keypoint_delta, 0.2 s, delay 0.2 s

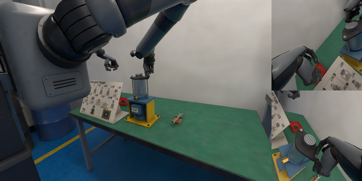R 66 147 808, 1 100 -1, 12 1 99, 4, tips 16 31 107, 25 59 109, 6 44 65, -13 41 59. L -190 104 973, 0 100 1, -80 1 -60, 6, tips 18 -31 108, 25 -62 109, 6 -43 74, -13 -40 67. Base. Camera 456, -2 27 96, 100 8 0

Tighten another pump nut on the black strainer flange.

R500498502507501507488501496t502506499i500495498m500500507r500500505 L499501501t500501500i500500500m500500500r500500500 B500500500
